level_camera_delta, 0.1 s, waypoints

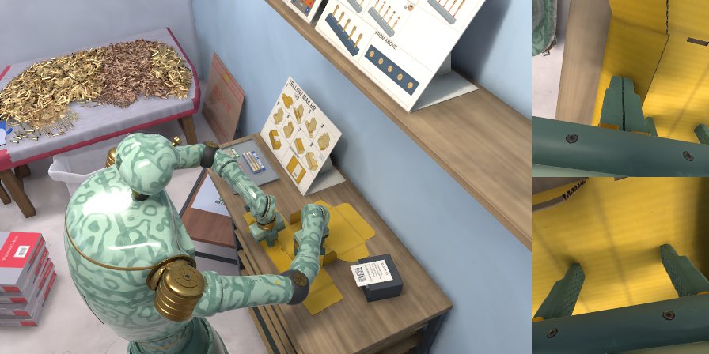R 94 1330 954, -7 99 12, -88 0 -47, 84. L -38 1303 963, 8 100 5, 87 -9 49, 0. Base. Camera 1346, -3 71 70, 100 4 0

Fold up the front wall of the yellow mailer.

R498510500500502501501 L489490494497499505505 B500500500
